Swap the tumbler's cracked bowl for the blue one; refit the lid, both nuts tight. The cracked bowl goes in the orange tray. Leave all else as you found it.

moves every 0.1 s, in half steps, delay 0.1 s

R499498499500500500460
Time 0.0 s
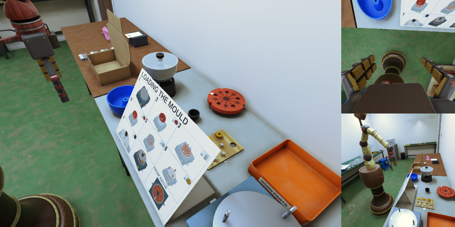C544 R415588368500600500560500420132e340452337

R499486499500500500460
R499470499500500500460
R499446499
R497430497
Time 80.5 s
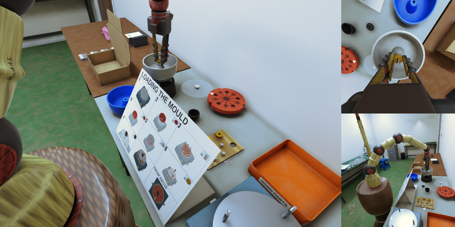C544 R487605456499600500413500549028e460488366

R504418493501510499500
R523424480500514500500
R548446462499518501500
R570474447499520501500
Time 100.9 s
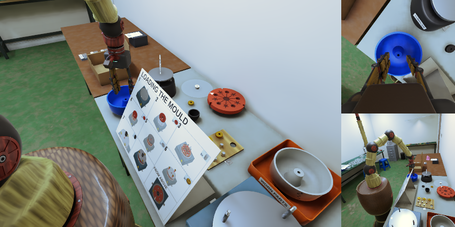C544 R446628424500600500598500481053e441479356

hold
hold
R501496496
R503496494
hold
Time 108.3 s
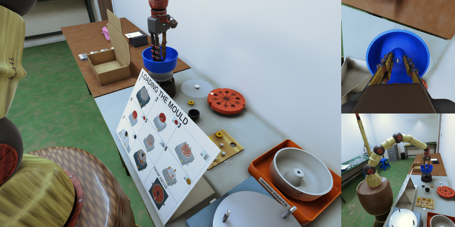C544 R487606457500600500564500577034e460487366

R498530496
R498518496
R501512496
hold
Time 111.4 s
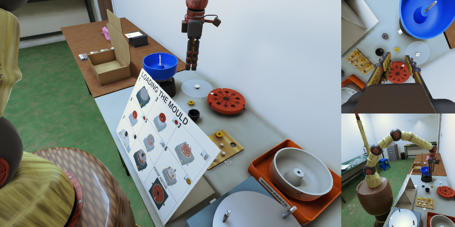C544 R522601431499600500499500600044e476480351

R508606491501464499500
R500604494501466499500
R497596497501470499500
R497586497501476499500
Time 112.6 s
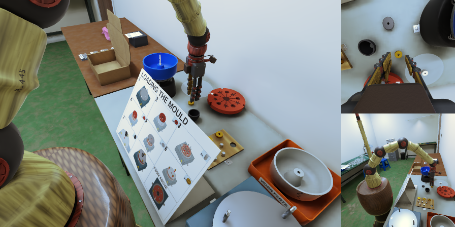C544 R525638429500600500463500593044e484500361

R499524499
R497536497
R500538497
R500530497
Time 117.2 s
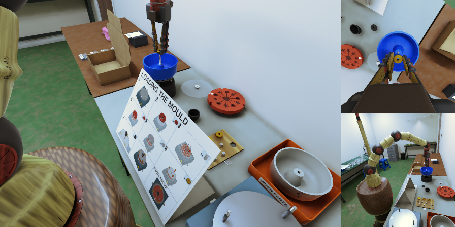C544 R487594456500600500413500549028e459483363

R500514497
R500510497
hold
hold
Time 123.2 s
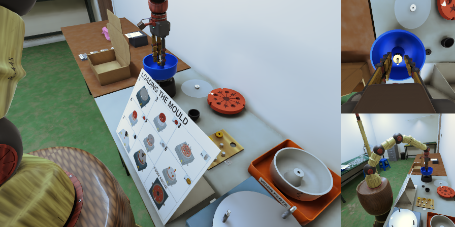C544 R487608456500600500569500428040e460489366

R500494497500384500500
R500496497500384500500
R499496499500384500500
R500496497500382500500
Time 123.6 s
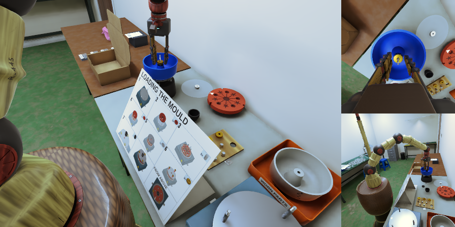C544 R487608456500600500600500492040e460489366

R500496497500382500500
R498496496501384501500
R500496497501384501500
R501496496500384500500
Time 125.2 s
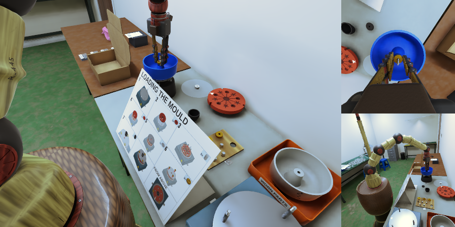C544 R486608456500600500413501549029e460489366

hold
R500498497501546501500
R500498497500594500500
R501498496500616500500
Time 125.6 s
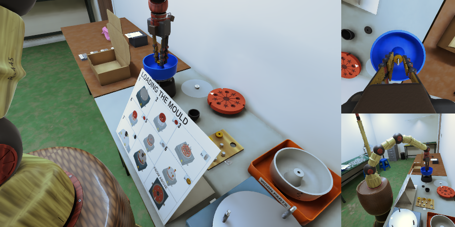C544 R486608456500600500425500566028e460489366

R501500496500616500500
R501500496500618500500
R501500496500618500500
R501500496499618499500
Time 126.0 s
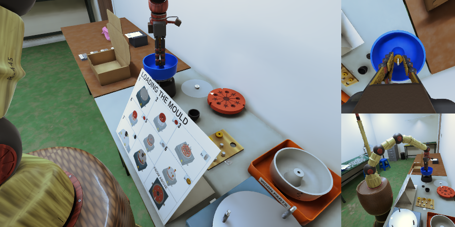C544 R486608457500600500509500600028e460489366

R501500496499618499500
R500500494499618499500
R500500494500616500500
R500500494500616500500
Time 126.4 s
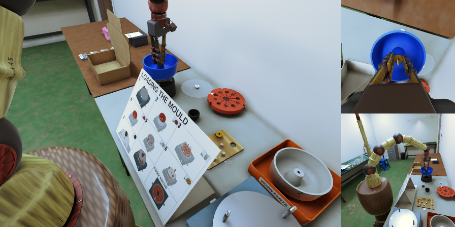C544 R486608457500600500580500560028e460489366

R500500494500618500500
R500500494499618499500
R500500494499618501500
R500498494500618500500
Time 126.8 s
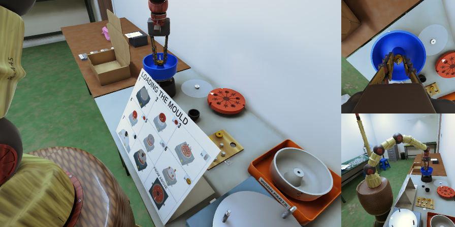C544 R487608457500600500598500481028e460489366

R500498494500618500500
R500498494500616500500
R500498494500616500500
R500498494499618501500
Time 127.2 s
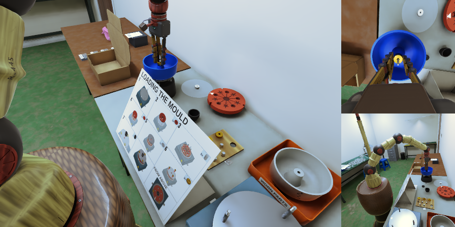C544 R487608457500600501560500420028e460489366

R498498496499618501500
R498498496499618499500
R498498496499618499500
R498498496500618500500
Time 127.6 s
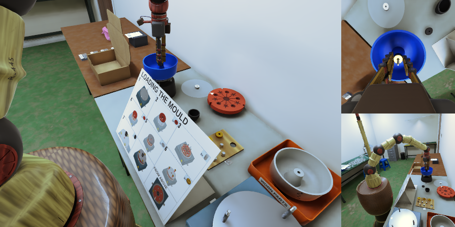C544 R487608457500600500471500404028e460489366

R498498496500616500500
R498498496500616500500
R498498496500618500512
R498498496500618500500
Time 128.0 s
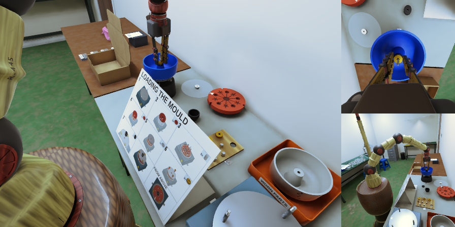C544 R487608456500600500415500448028e460489366

R500498497500610500500
R500498497500568500500
R500496497500516500500
R500494497500454500500
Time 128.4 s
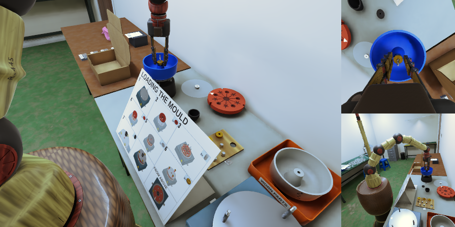C544 R487608456500600500400500507039e460490366

R500492497500408500500
R500494497501386501500
R500494497501384501500
R500496497500384500500
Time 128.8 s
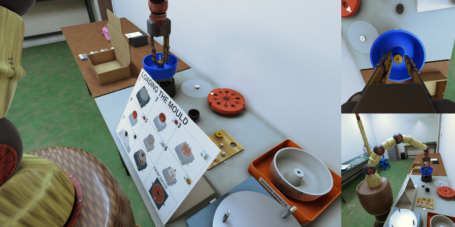C544 R487608456500600500416500447040e460489366

R500496497500382500500
R500496497500382500500
R500496497500384500500
R500496497500384500500
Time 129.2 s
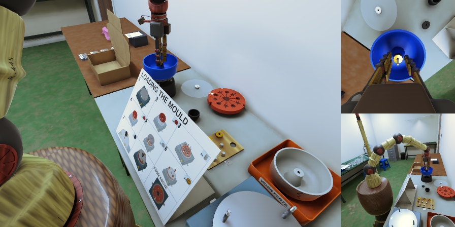C544 R487608456500600500493500400040e460489366

R500496497501384501500
R500496497501384501500
R501496496500384500500
R498496496500382500500
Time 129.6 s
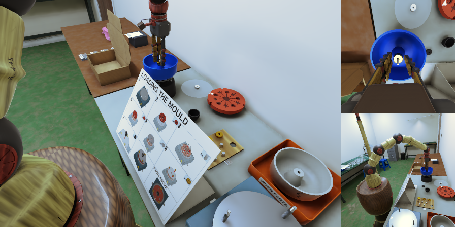C544 R487608456500600500561500421040e460489366

R500496497500382500500
R500496497500384500500
R500496497500384500500
R500496497501384501500
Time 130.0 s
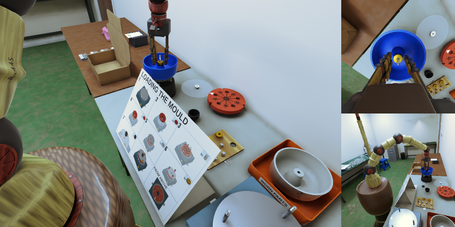C544 R487608456500600500600500492040e460490366

R500494497501384501500
R500494497500384500500
R498496496500382500500
R498498496500382500500
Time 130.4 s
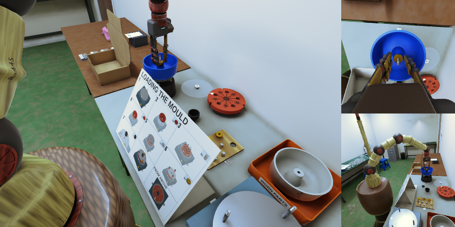C544 R487608456500600500573500568040e460490366

R500496497501384501500
R500494497501384501500
R501496496501384501500
R500496497501382499500
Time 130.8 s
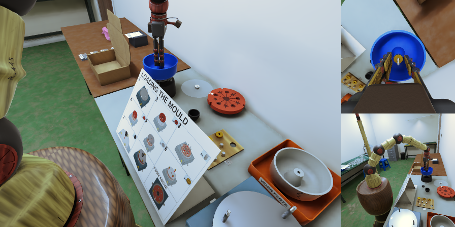C544 R487608456500600500488500599040e460490366

R500496497501382499460
R498496496500384500500
R498496496500392500500
R500496497501430501500
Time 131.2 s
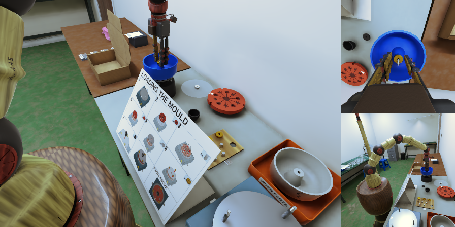C544 R487608456500600500420501560040e460490366

R500496497501472501500
hold
R500496497500500500500
hold
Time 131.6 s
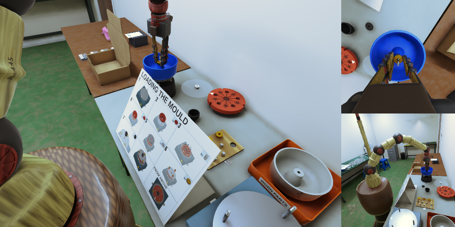C544 R486608456500600500413500549028e460489366

hold
R501496496500546500500
R501498496500594500500
R501498496499616499500
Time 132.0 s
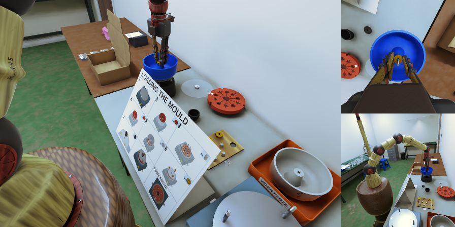C544 R486608456500600500425500566028e460489366

R501498496499618499500
R501498496499618499500
R501498496499618499500
R501498496499618499500
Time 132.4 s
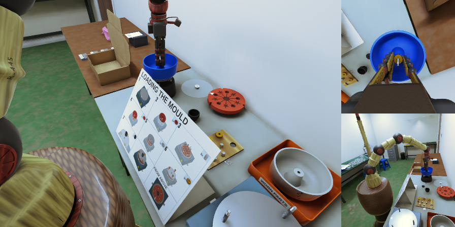C544 R486608457500600500508500600028e460490366

R501498496499620499500
R500498494499620499500
R501498493500618500500
R501498493499618501500
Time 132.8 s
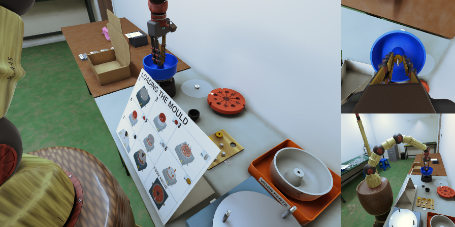C544 R486608457500600500573499568028e460490366

R501498493499618501500
R500498494497618500500
R500498494497618500500
R498498493500618500500
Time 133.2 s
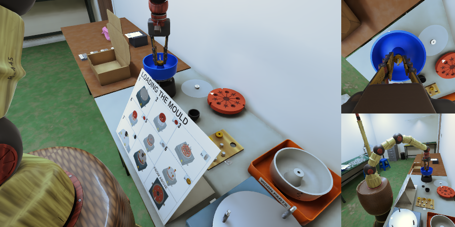C544 R487608457500600500600500492028e460490366

R498498493500620500500
R498498493500618500500
R498498493499618501500
R498498496499618501500
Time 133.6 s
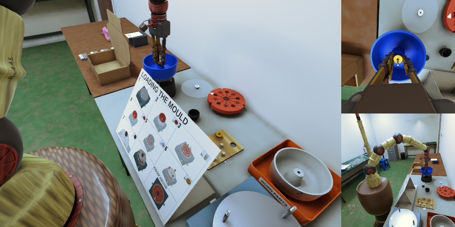C544 R487608457500600501561500421028e460489366

R498498496499618501500
R498498496500618500500
R498498496500618500500
R498498496500618500500
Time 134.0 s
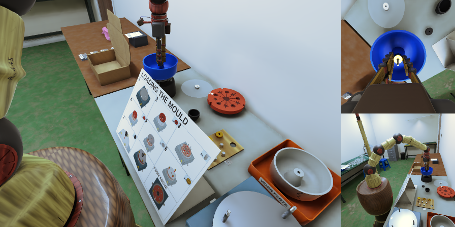C544 R487608456500600500471500404028e460490366

R498498496500618500500
R498498496500618500500
R500496497499618501512
R500496497499616501500
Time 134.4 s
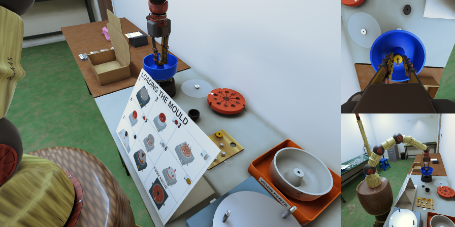C544 R487608456500600500414500448028e460489366

R500496497500608500500
R500496497500568500500
R500496497500516500500
R500496497500454500500
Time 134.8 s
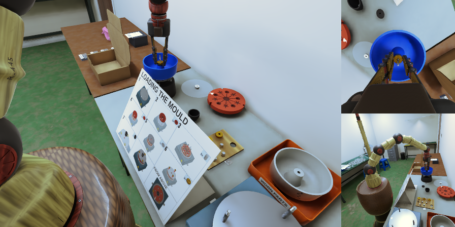C544 R487608456500600500400500505034e460490366

R500494497500410500500
R500494497500388500500
R500494497500382500500
R500496497500382500500
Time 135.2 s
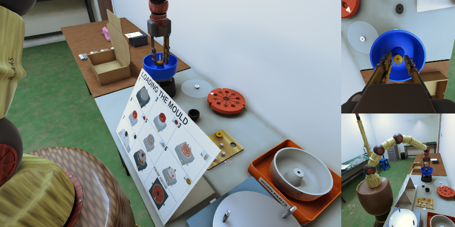C544 R487608456500600500415500447040e460490366

R500496497501384501500
R498496496501384501500
R500496497501384501500
R500496497500384500500
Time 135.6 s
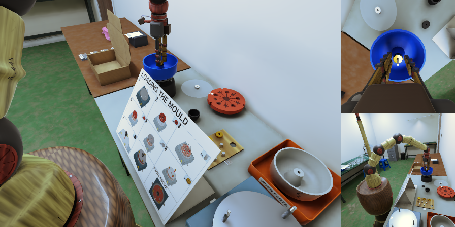C544 R487608456500600500493500400040e460490366

R500496497500384500500
R500496497500382500500
R500496497501382501500
R500496497501384501500
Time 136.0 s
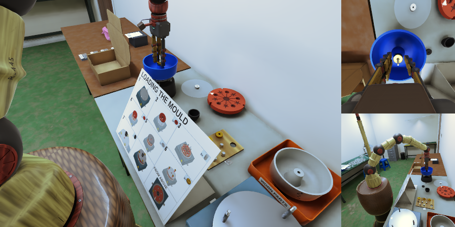C544 R487608457500600500561500421040e460490366

R501496496500384500500
R501496496500384500500
R498496496500384500500
R498496496501384501500
